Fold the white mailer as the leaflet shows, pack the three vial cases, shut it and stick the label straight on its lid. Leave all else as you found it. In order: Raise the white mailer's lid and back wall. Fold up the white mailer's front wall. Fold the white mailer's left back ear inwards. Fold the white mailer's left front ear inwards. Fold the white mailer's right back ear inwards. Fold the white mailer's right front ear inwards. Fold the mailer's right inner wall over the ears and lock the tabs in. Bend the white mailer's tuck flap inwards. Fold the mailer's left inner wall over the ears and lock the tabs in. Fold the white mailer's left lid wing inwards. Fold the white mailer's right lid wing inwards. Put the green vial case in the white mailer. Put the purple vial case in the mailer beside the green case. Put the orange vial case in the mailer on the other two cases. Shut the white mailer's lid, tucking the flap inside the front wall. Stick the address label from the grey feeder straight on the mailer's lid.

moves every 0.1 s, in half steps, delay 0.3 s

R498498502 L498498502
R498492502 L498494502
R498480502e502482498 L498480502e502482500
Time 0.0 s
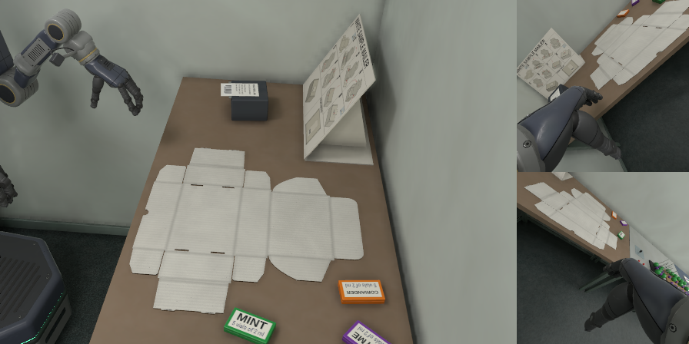C538 R368680459500600500598500480096t515488623i521606624m504606625r487607622l472604602e289680440 L413689557500600500402500520096t515512623i521394624m504394625r487393622l472396602e338692585

R498464502e500464500 L498464502e502464500
R498452502e504454498 L498450500e504454500
R498450502e506454496 L498450500e506456498
R498454500e504456498 L500454502e504458498
R498460500e500460502 L498462502e498460500
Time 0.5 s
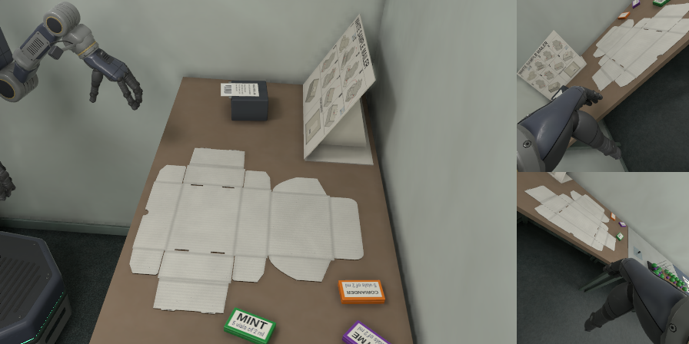C538 R368673459500600500598500480096t515488623i521606624m504606625r487607622l472604602e290673439 L413682557500600500402500520096t515512623i521394624m504394625r487393622l472396602e339686585

R498472502e491468509 L498474502e490464503
hold
hold
hold
hold
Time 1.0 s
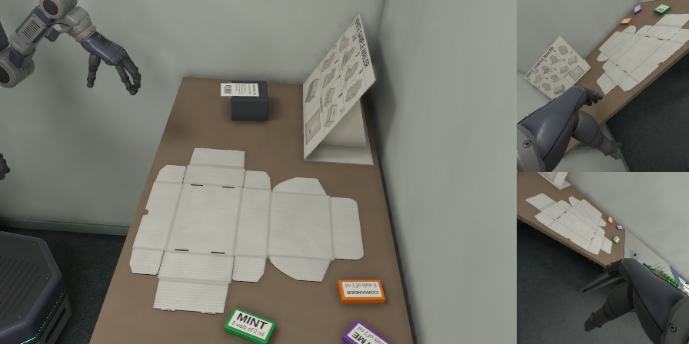C538 R368664459500600500598500480096t515488623i521606624m504606625r487607622l472604602e289664440 L413674557500600500402500520096t515512623i521394624m504394625r487393622l472396602e338676585

hold
B501500500
B505498501
B512495503
B521491505
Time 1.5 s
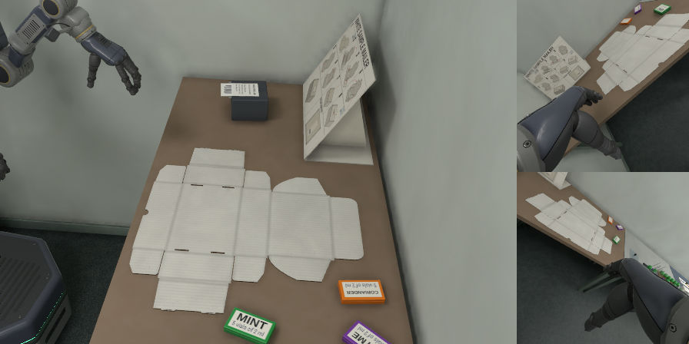C538 R368664459500600500598500480096t515488623i521606624m504606625r487607622l472604602e289664440 L413674557500600500402500520096t515512623i521394624m504394625r487393622l472396602e338676585

B529488506
B536485507
B541483508
B547481510
B551479511
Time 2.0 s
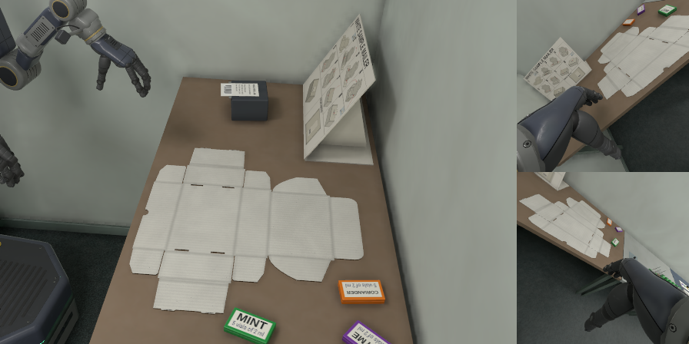C538 R384664452500600500598500482096t515488623i521606624m504606625r487607622l472604602e302664433 L426674551500600500402500518096t515512623i521394624m504394625r487393622l472396602e348676578

B555478512
B557477512
B559476512
B560476513
B559476513
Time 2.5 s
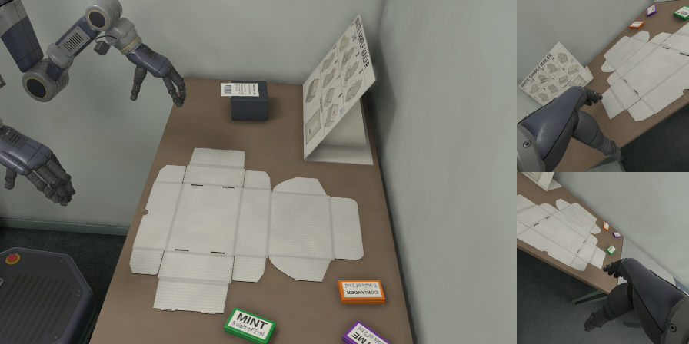C538 R411664441500600500599500486096t515488623i521606624m504606625r487607622l472604602e333664417 L450674541500600500401500514096t515512623i521394624m504394625r487393622l472396602e373676564

B557477512
L496498502 B555478511
B551479511
B546481510
B541483509
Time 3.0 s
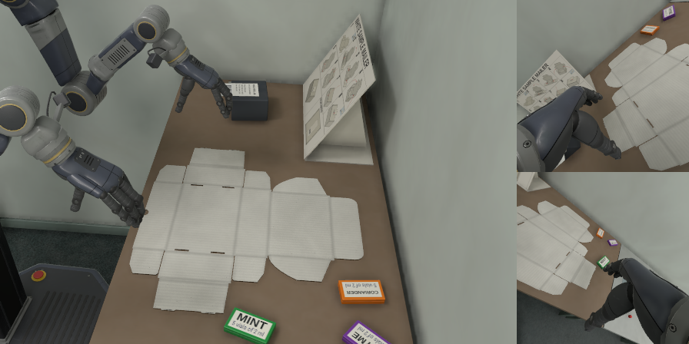C538 R448664427500600500600500491096t515488623i521606624m504606625r487607622l472604602e368664401 L482674529500600500400500509096t515512623i521394624m504394625r487393622l472396602e401676550

B535486507
B528489506
B520492504
B512494503
hold
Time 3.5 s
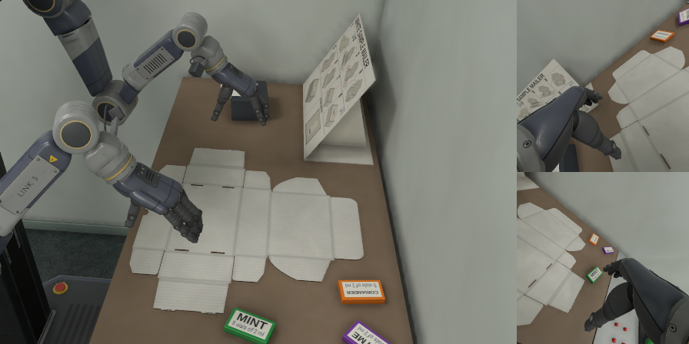C538 R468665421499600500600501494096t515488623i521606624m504606625r487607622l472604602e392664391 L499674523500600500400500506096t515512623i521394624m504394625r487393622l472396602e420676541

hold
hold
hold
hold
hold
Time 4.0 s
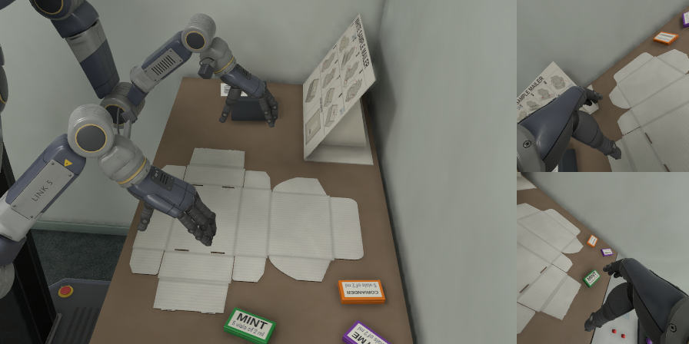C538 R470664420500600500600500494096t515488623i521606624m504606625r487607622l472604602e395664389 L501673523500600500400500506096t515512623i521394624m504394625r487393622l472396602e422676540

hold
hold
hold
hold
hold
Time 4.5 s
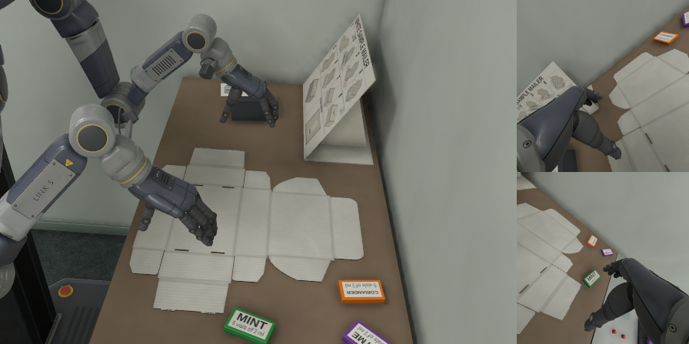C538 R471664420500600500600500494096t515488623i521606624m504606625r487607622l472604602e395664389 L501673523500600500400500506096t515512623i521394624m504394625r487393622l472396602e423676540

Li499500500m500507500r500502500
Li497500500m500533494r500520501l501508504
Li495500500m501556473r501552487l503537506
Li495500500m502551457r502563458l507561486
Lm502529460r502543447l506554461
Lr502515460l505528455
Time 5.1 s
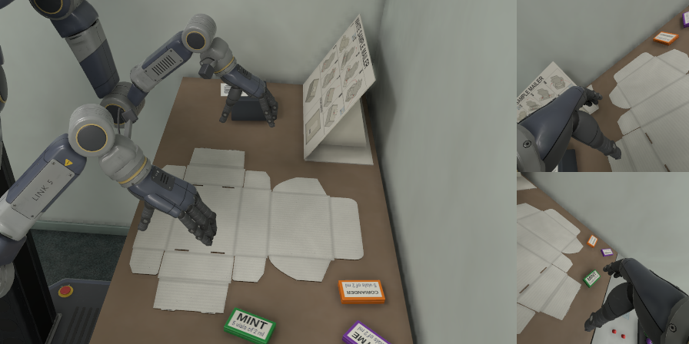C538 R471664420500600500600500494096t515488623i521606624m504606625r487607622l472604602e395664389 L501674523500600500400500506092t515512623i519394624m504415623r487405623l472400605e423676540

Lm500503491r501502486l501505473
Lm500500494r500500498l500500491
Lm500500496r500500498
Lr500500498l500500498
R498500504t500503501i500497501m500497500r500497500l500498501 L502502502t500497501i500508502r500499497l500499496
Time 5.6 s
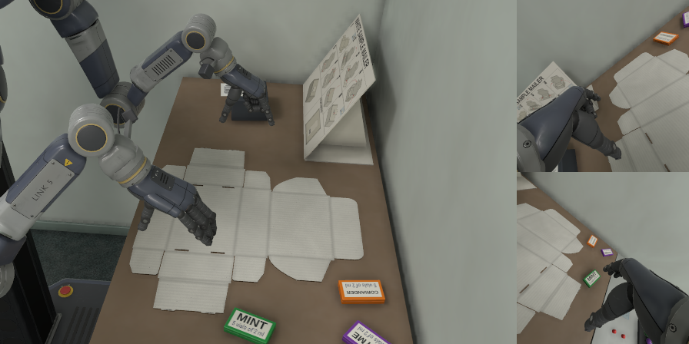C538 R471664420500600500600500494096t515488623i521606624m504606625r487607622l472604602e395664389 L501674523500600500400500506072t515512623i515395624m506457577r490461570l479461564e423676540

R496508526496488496500t500505501i500495501m500495500r500495500l500497502 L524518503500498502500t500489502i500517500
R491520553493474490500m500495500r500495500 L550536503500494506500t500489501i500516497
R490526565491470489500t500504500i500497500m500496500r500496500 L564546502500492508500t500488500i500512492r500500499
R492524565491470489500t500506501i500497500m500499500l500498501 L566548502498492506500t500491497i501512483
R492524565491468489500t500501500i500499500m500498500e473514522 L566548502498492506500t500490491i501509486
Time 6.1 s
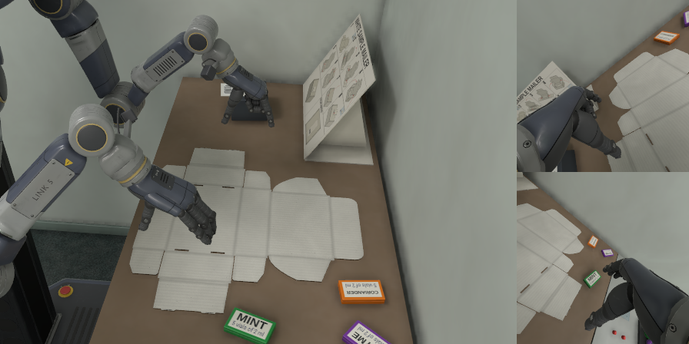C538 R470667425503600498600497504094t515493624i521601625m504602625r488602622l472602604e393666392 L507678523497600500400497503055t515503625i515411624m506457574r490459567l479461560e425675539

R490526563491468489500m500499500e473510516 L562546502500492506500t500488483i500503492
R490526563491470489500e475508510 L538528502t500490485i500501498
R490526563491470489500e480502503 L512508501t500494498i501505498m500500499l500500499
R488524563491468489500e486496495 Lt499502502i500501499m500499500l500501500
R488526563491468489500e495494488 Lt500499498m500499500
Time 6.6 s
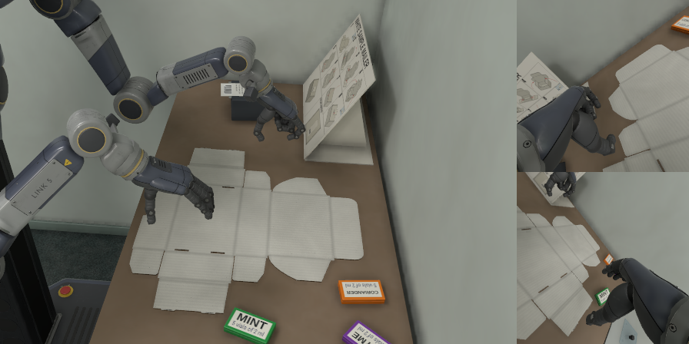C538 R469673441514599492595489530089t515495624i521599625m504600625r488600622l472600605e386670398 L523689523490600500400490497033t516487613i516422608m506457574r490460566l479461560e434671538

R490526563491468489500 Lm500500501
R492526563491468489500 Ll501500500
R492528563493470488500
R490528563493470488500
R490526561491468489500
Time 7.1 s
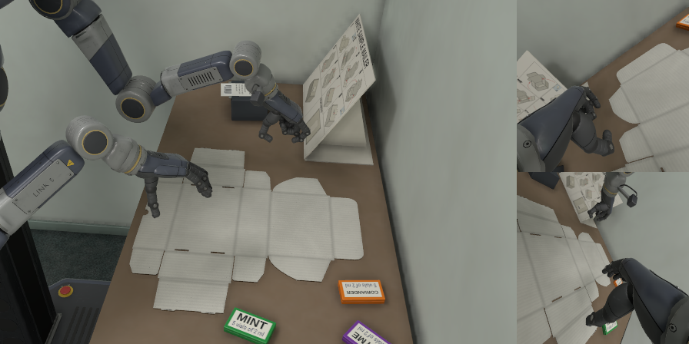C538 R467680458528596490579483558090t515495624i521599625m504600625r488600622l472600605e386669395 L523690523491600500400491497029t516484608i516423607m506456575r490460566l478461560e434671538

R490524561491468489500
R490526563491470489500e523506509 L498500500
R492526563491470489500e523508515
R492526563493468488500e527506512
R492526559493470488500
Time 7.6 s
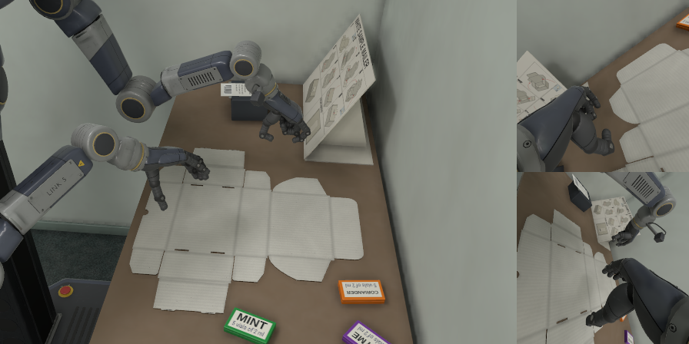C538 R466689477542590492554482582090t515495624i521599625m504600625r488600622l472600605e392668395 L523690523491600500400491497029t516483607i516423607m506456575r490460566l479461560e434671538

R492516537496482492500
hold
R498500500500498500500
hold
hold
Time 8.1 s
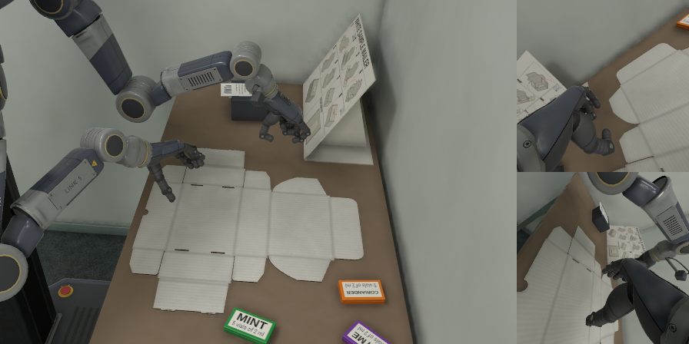C538 R465694489550587497535483592090t515495624i521599625m504600625r488600622l472600605e397670398 L523690523491600500400491497029t516483607i516423607m506456575r490460566l479461560e433671538

R498498500
hold
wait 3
R505524514491490491500 L530518496500496504500
R514548527485480483500 L564540494498492506500
R518556533483476481500 L578550491498492508500
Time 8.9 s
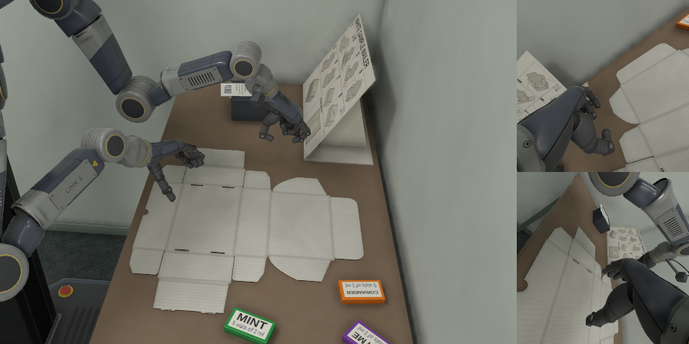C538 R465694488550587497535483592090t515495624i521599625m504600625r488600622l472600605e398670398 L523690523491600500400491497029t516483607i516423607m506456575r490460566l479461560e433671538

R516556531483478483500 L578552491500492508500
R509556523487484487500 L570552492500492506500
R503552514494490492500 L556554493498494504500
R498548506498494496500 L532556494
R498544500 L510554497
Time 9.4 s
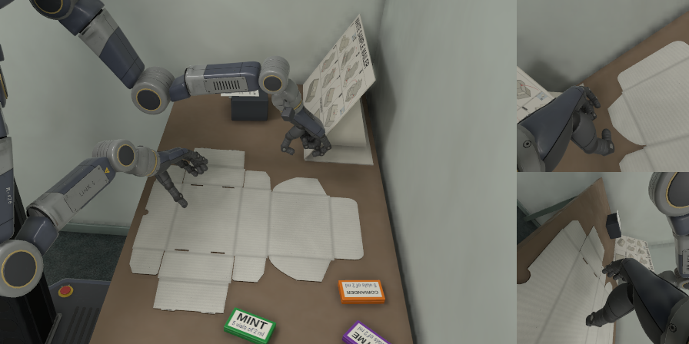C538 R470708496563578495515493599090t515495624i521599625m504600625r488600622l472600605e403671402 L543703521483599499402483490029t516483607i516423607m506456575r490460566l479461560e449658535

R498526498 L500534500
L498510500
hold
hold
hold
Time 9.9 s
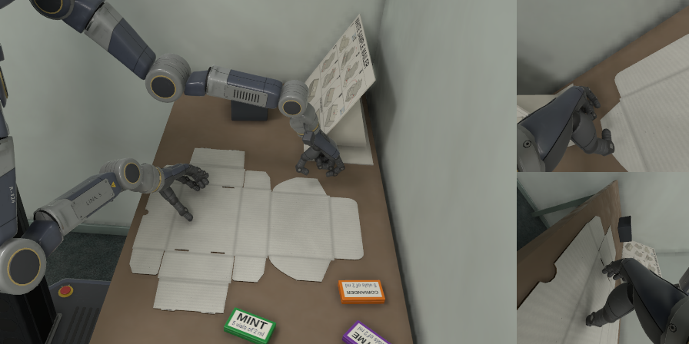C538 R470717497564577496512494599090t515495624i521599625m504600625r488600622l472600605e402672403 L547714520483598498402482489029t516483607i516423607m506456575r490460566l479461560e453653534

hold
R498498500
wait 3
R498504500
R498510500
R498514500
R498516498
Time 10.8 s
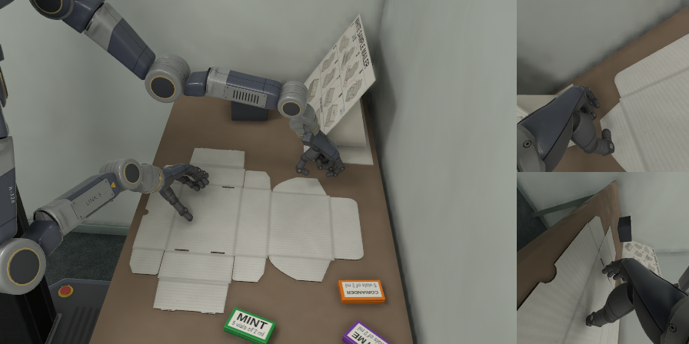C538 R470717496564577496513494599090t515495624i521599625m504600625r488600622l472600605e402672403 L547714520483598498402483489029t516483607i516423607m506456575r490460566l479461560e453654534

R500520496t504501501
R502522496
R504524496t508502501
Rt510503501
R504524494t512503502
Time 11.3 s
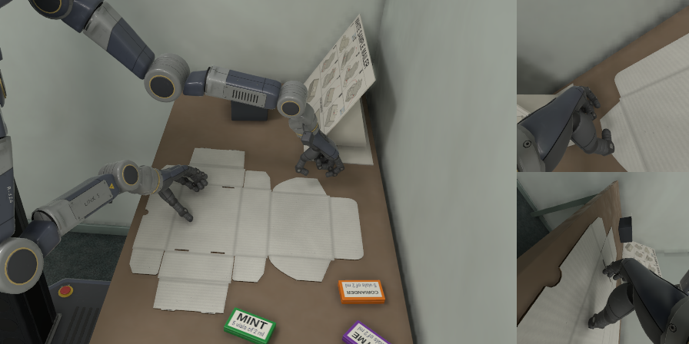C538 R469718497565576497512494599091t509493624i519599625m504600625r488600622l472600605e401672403 L547714520483599498402483489029t516483607i516423607m506456575r490460566l479461560e453653534

Rt513504502i504500500
Rt515505502
Rt517505502i505500501
Rt518506502 L500504500
R504524496t519506502i506499501 L498518500
R504526496t520506502 L496532498
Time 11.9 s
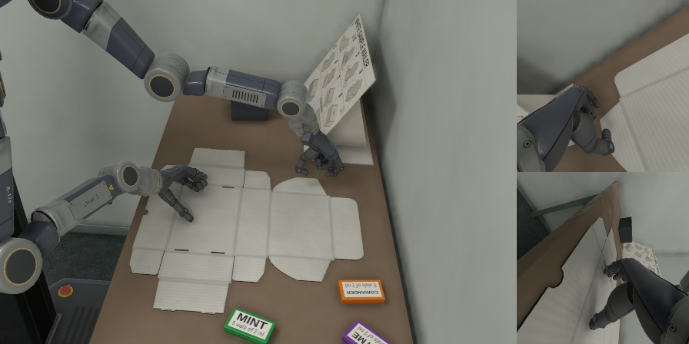C538 R469719497565576497512494599092t508492623i518600625m504600625r488600622l472600605e401672403 L547714520483599498402483489029t516483607i516423607m506456575r490460566l479461560e453653534

Rt521507502i507499500 L492534498
Rt522507502 L490526499
Rt523508502i507499501 L488514499
Rt524508501i507498501 L486504497
Rt525509501i507498501 L484500497
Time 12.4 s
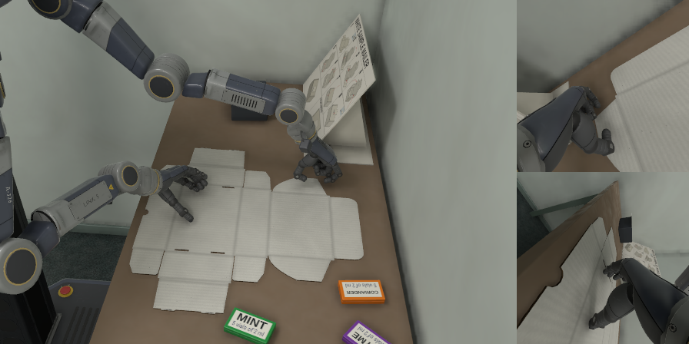C538 R469718497565576497512494599092t509492624i519600625m504600625r488600622l472600605e401672403 L545721520483598498402483489029t516483607i516423607m506456575r490460566l479461560e452654534

Rt525509501i507498500 L484502497i500502500
Rt525510501 L488504499
R500528496t526510501i507498500 L490504499i501507500
R500526496t526511501 Li501509499
Rt526511501 Li501510499
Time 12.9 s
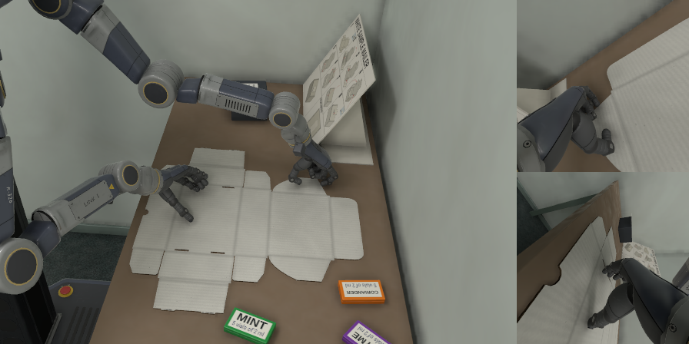C538 R469718497565575497512494599092t511492624i521600625m504600625r488600622l472600605e401672403 L543720519484599498402484489032t516483607i515417608m506456575r490460566l479461560e449658534

Rt526512501i506497501 Li502512498
L492502500i502513498
Ri505496502 L492496500i502514497
R498526498t526513501 L490492501
L490490499i502515496
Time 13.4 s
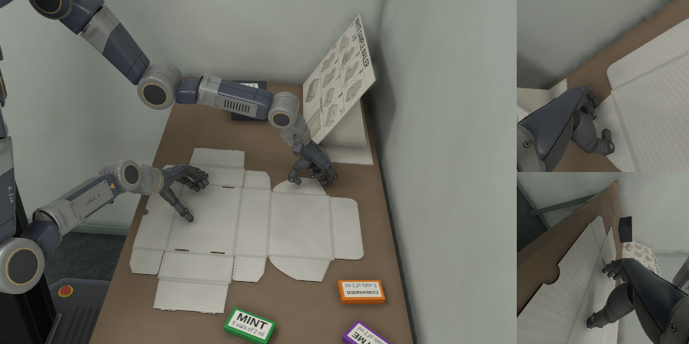C538 R470718497565575496512494599092t513493624i522601625m504600625r488600622l472600605e401672403 L543720519484599498402484489032t516483607i515417609m506456575r490460566l479461560e449659534

Ri504496501 L490492499i502516496
Rt525514501 L490494499i503516496
Ri503496500 Li503516495
Rt525515500 Li503516495
Ri502496500 Li503516495
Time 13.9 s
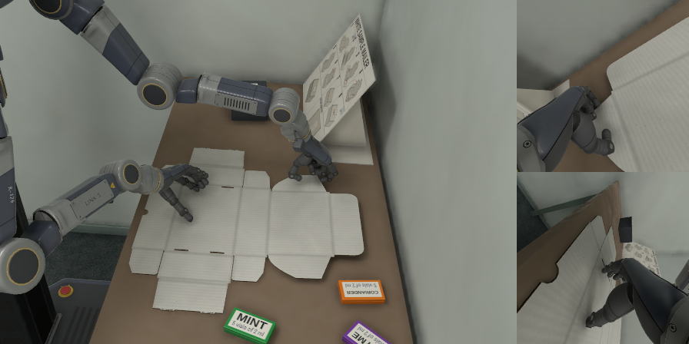C538 R470717497565576497511495599092t515492624i523600626m504600625r488600622l472600605e402672403 L543717519484599498402484488031t516483607i515419608m506456575r490460566l479461560e448659535

R500526496t524516500i502496501 Li503516495
L488506497
Rt524517501i501495502 L488496497
L486486497
Rt523517501 L484482497i502515495
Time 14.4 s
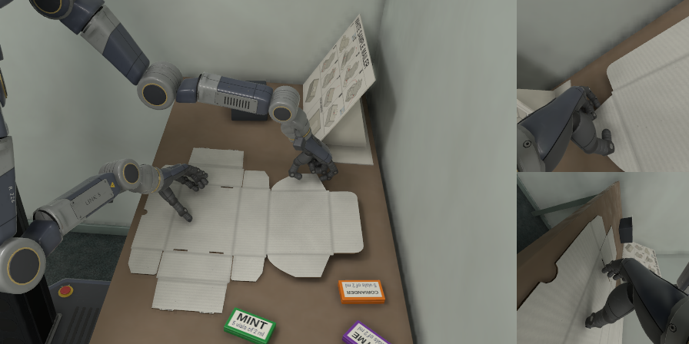C538 R469717497565576496511495599093t516492624i523600625m504600625r488600622l472600605e402672403 L543717519484599498402484488030t516483607i516422607m506456575r490460566l479461560e448659535

Rt523518501i501495501 L482480497
L478478497
L476476497
Ri501495501 L474474498
L470470498i502514497
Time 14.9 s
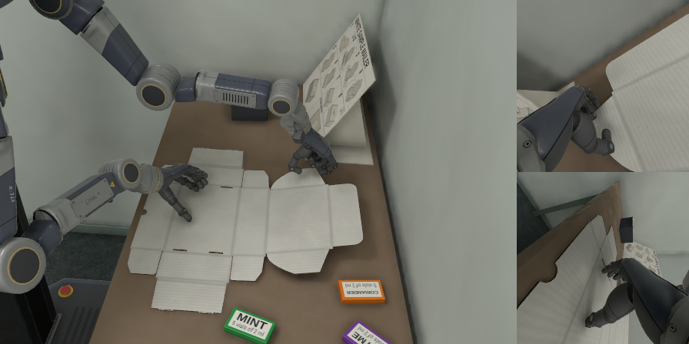C538 R469717497565576496512496599092t516492624i522600626m504600625r488600622l472600605e402672403 L542710519485599498402484488029t516483607i516423607m506456575r490460566l479461560e447660535

Rt523519501 L466466498
L462466498
L460464496i501510498
Rt522519502 L464464496i501507499
Rt522518502i501494501 L480476499i499497502
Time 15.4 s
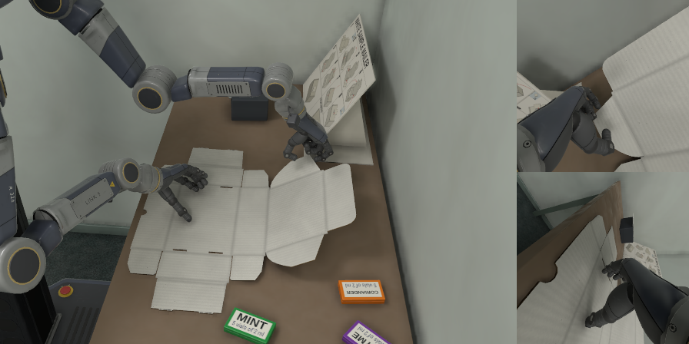C538 R469717497565576495512496599092t516492624i521600625m504600625r488600622l472600605e402672403 L536698520485599498402484488026t516483607i517429605m506456575r490460566l479461560e444663535

Rt522517501 Li498490503
Li498489503
Li499492501
hold
hold
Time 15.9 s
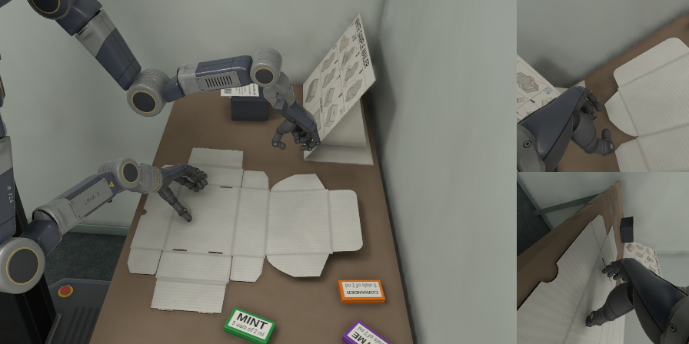C538 R469718497565576495512496599091t515493624i521599625m504600625r488600622l472600605e402672404 L531693519483599498402483489026t516483607i517428607m506456575r490460566l479461560e442664535

L502500502
hold
hold
hold
L540512502
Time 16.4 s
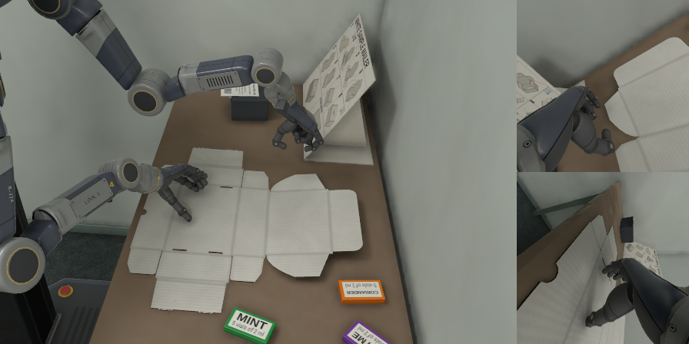C538 R469718497565576495512496599091t515493624i521599625m504600625r488600622l472600605e402672404 L531693520483599498402483489029t516483607i516423607m506456575r490460566l479461560e443664535

Ri502495501 L578526505
Rt522516501 L576542505
L554560503
L524578501
Ri502496501 L502588500
L494582498
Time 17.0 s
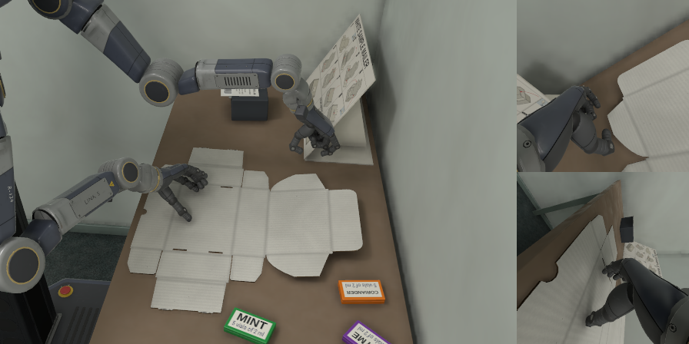C538 R469717497565576495512496599090t515494624i521599625m504600625r488600622l472600605e402672404 L545700520482598498402482489029t516483607i516423607m506456575r490460566l479461560e453654535

L492564498
L484538497
Rt521515501 L472514496
L470496496
Ri503497501 L474486498
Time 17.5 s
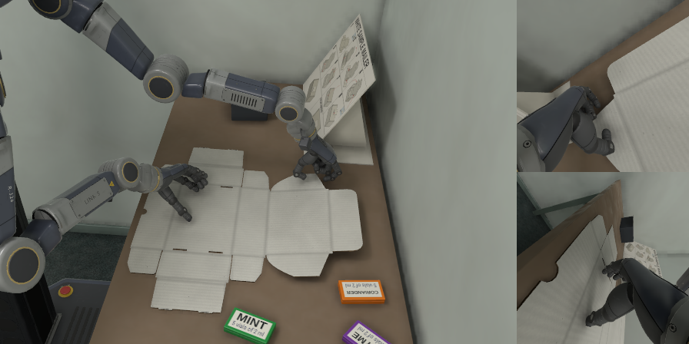C538 R469717497565576495512496599090t515494624i521599626m504600625r488600622l472600605e402672404 L544720520483598498402483489029t516483607i516423607m506456575r490460566l479461560e451656534

L484472499m500500499
L488462499
L486454499i500503500
L484446501i500504499
L480440501
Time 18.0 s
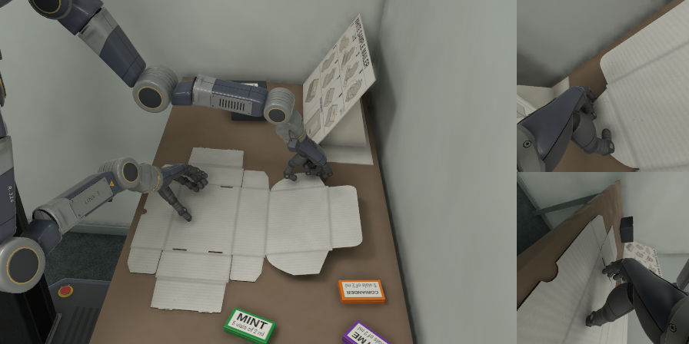C538 R469717497565576495512496599090t515494624i521598626m504600625r488600622l472600605e402672404 L539716519483599498402483489030t516483607i516420608m506456575r490460566l479461560e445662535

Rt520514501i503498500 L474438502i500505499
L470438502
L470440502i500504498
L480462501
L494486500i500502498
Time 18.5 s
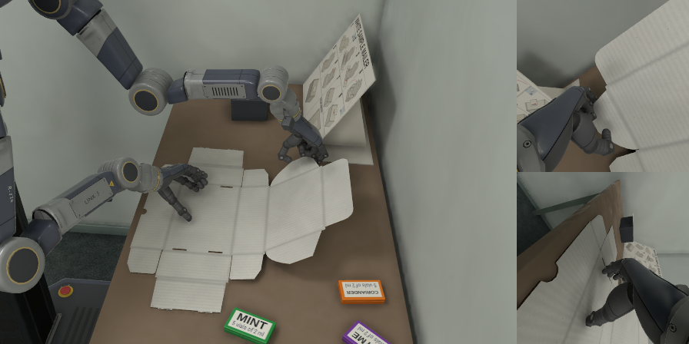C538 R469717497565576495513496599090t515494624i521599625m504600625r488600622l472600605e402672404 L533700520483599498402483489029t516483607i516422608m506457574r490460566l479461560e442665535

hold
hold
Rt519514501i502498501 L470468502
Rt519513501 L436438504i500501500
L420432505
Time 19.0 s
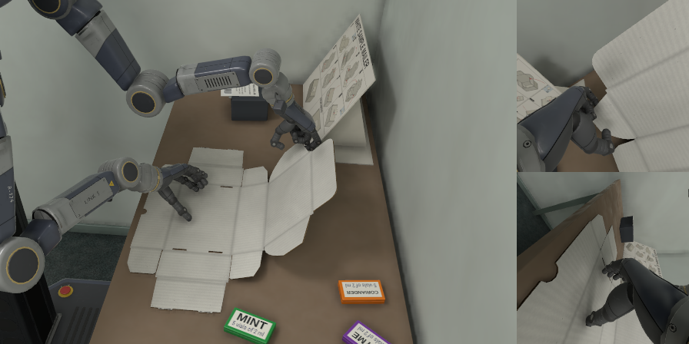C538 R469717497565576495513496599090t515494624i521599625m504600625r488600622l472600605e402672404 L530694520483598498402483489028t516483607i516424607m506456574r490460566l479461560e442665535

L414440505i500501500
R504528496 L408452506
L404464506
L400476506i500501500
L400488508
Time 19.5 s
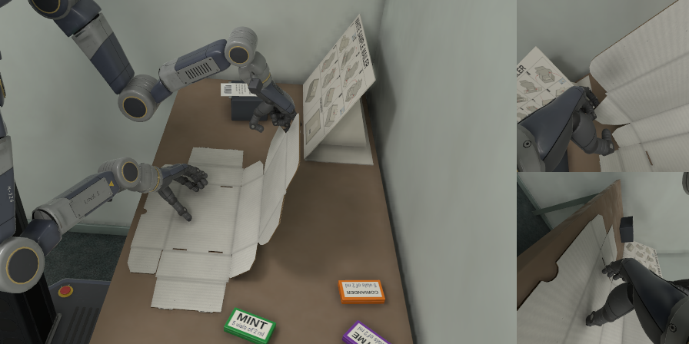C538 R469717497565576495513496599090t515494624i521599626m504600625r488600622l472600605e402672404 L512679521484599498402484489029t516483607i516423607m506456574r490460566l479461560e433671536

Rt519512501 L404502508
Ri502499500 L408514506
L416526505
L424532505
L436536504
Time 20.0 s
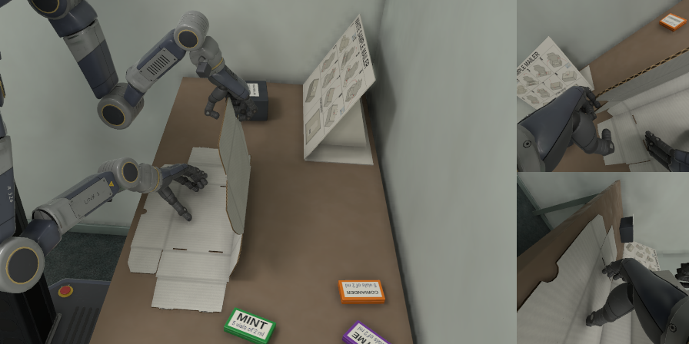C538 R469718497565576495512496599090t515494624i521599626m504600625r488600622l472600605e402672404 L482676523484599498402484489029t516483607i516423607m506456574r490460566l479461560e417678539

L446538503
Rt519511501 L456536505
L466530504i500499500
R506528494i503498501
L506500500
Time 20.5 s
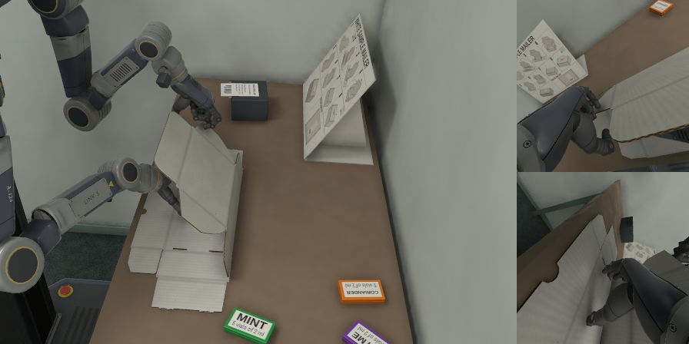C538 R469718497565576495512496599090t514495624i521600625m504600625r488600622l472600605e402672404 L465685524483599498402483489028t516483607i516424607m506456574r490460566l479461560e395682543

L536476498
R506530496t520510501 L562460496
L582456495
Rt520510501 L592458494i499499501
Rt520510501i503498500 L600468494
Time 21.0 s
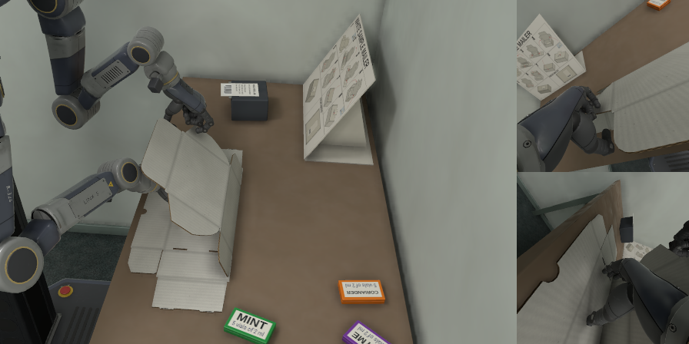C538 R469718497565576495512496599089t514495624i521600626m504600625r488600622l472600605e402672404 L467683524483599498402483489029t516483607i516423607m506456574r490460566l479461560e402681542

L602482494
L600498494i500501500
L594510494
L584518495
L570522496
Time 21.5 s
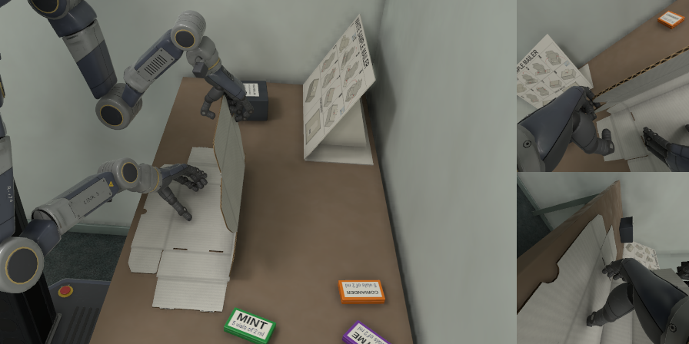C538 R469718497565576495512496599090t514494624i521599625m504600625r488600622l472600605e401672404 L493674522482598498402482489030t516483607i516422608m506456574r490460566l479461560e427674537

Rt521510501 L542516497
Ri503498501
hold
hold
hold
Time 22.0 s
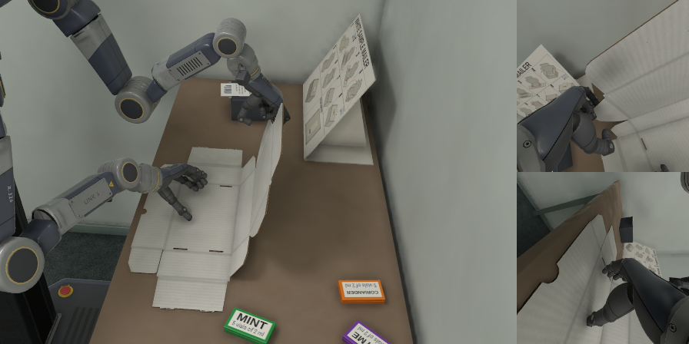C538 R469718497565576495512496599090t514494624i521599625m504600625r488600622l472600605e402672404 L510678521483598498402482489029t516483607i516422608m506456574r490460566l479461560e435670536

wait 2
L500504498i500500499
hold
Lm500500501
Li500501500
Rt522507501i503501501m500503500r500503500l500502499 L502500506
R506528492 L508488536500504500500
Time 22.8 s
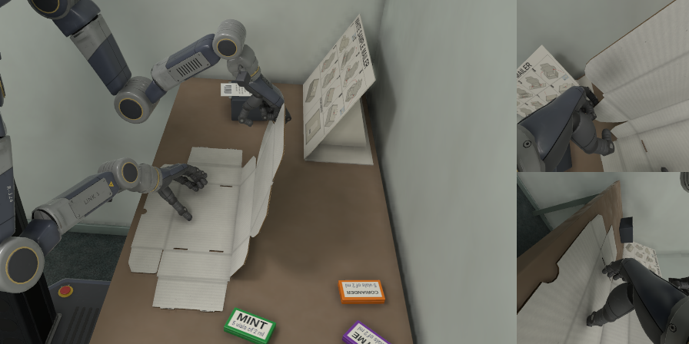C538 R469718497565576495512496599090t514495624i521599625m504600625r488600622l472600605e402672404 L510678521483599498402483489029t516483607i516422607m506456574r490460566l479461560e434670536

R504524492t522506500i503502500 L516474571500508498500
R497500488t522505500i503502500 L517468587500510496500
R493474478504500506500t522504500i503502500 L509470586500510496500
R495460458505498512500t519501499i500501500 L474484564502510496500
R502460436503498518500t505498499i498500500 L434502538502510496500
R507464423503498524500t488493500i497500500e555414421 L413516515500508496500
